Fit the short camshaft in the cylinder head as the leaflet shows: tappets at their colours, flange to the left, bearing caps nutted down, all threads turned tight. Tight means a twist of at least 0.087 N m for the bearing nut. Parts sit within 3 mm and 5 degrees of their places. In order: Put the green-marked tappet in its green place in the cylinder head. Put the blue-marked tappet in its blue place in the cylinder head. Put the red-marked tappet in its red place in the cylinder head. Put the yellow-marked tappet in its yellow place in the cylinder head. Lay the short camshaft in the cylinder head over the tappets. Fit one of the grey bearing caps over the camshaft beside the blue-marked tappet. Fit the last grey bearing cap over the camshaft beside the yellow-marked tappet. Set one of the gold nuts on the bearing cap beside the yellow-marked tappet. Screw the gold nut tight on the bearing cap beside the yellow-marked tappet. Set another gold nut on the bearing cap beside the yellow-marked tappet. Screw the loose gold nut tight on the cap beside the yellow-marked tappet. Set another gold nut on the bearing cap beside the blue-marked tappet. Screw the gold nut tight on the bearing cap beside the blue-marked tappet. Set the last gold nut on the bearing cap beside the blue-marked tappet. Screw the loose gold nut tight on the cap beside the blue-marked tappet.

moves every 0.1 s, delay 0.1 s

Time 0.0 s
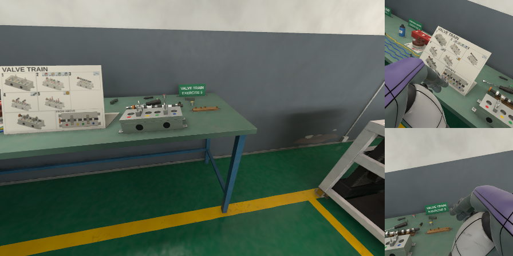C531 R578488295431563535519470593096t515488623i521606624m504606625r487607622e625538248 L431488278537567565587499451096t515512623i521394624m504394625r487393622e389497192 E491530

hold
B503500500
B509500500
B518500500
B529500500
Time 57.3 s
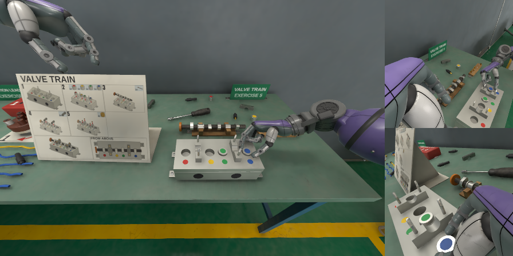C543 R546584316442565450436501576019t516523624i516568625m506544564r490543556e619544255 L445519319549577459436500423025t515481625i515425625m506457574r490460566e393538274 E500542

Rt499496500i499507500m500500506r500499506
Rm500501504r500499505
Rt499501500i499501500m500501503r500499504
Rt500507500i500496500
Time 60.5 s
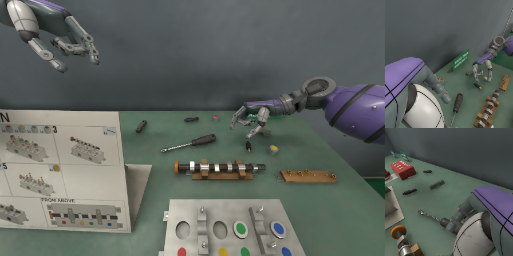C543 R540573326443565450435502576024t515519624i515574625m506544574r490540566e613542264 L445520319548577459436500423025t515481625i515425625m506457574r490460566e393538273 E500542

hold
hold
hold
hold
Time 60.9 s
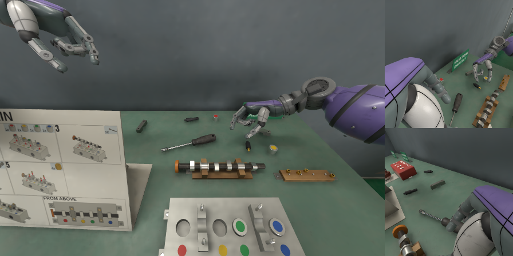C543 R540573326442565450436501576024t515519624i515574625m506544574r490540566e613542265 L445519319549577459436500423025t515481625i515425625m506457574r490460566e393538274 E500542

hold
R499501506502503498500t500496500i500504500
R497503513504506495500t500494500i500506500
R495505522506511490500
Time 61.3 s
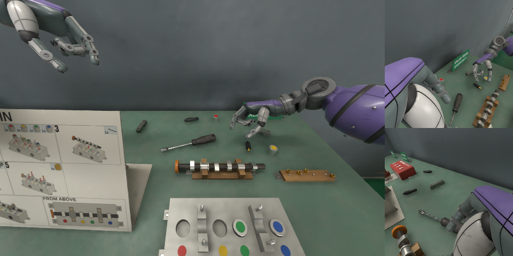C543 R540573327442566452437501577025t515519624i515575625m506544574r490540566e613542265 L445519319549577459436500423025t515481625i515425625m506457574r490460566e393538274 E500542

R493507529509516486500
R492507532510520483500
R491507531510522481500
R491506530509522479500
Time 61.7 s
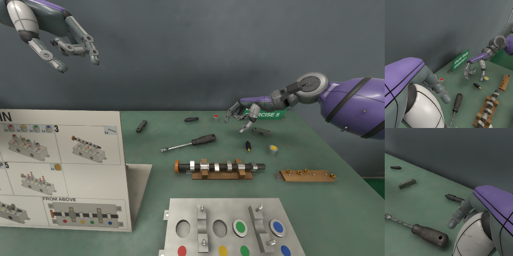C543 R538577339448580471454503589033t515514624i515580625m506544574r490540566e612538268 L445519319548577459436500423025t515481625i515425625m506457574r490460566e393538274 E500542

R491506529508522478500
R490507530507523477500
R490508532505523477500e466483534
R490509537503523477500e453483540
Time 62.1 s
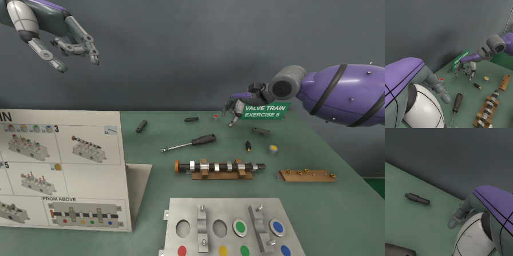C543 R535580352469595493484502599033t515514624i515580625m506544574r490540566e606531276 L445519319548577459436500423025t515481625i515425625m506457574r490460566e393538274 E500542

R490509540501522478500
R490508538500517484500
R492511534500511489500
R495508527500505494500
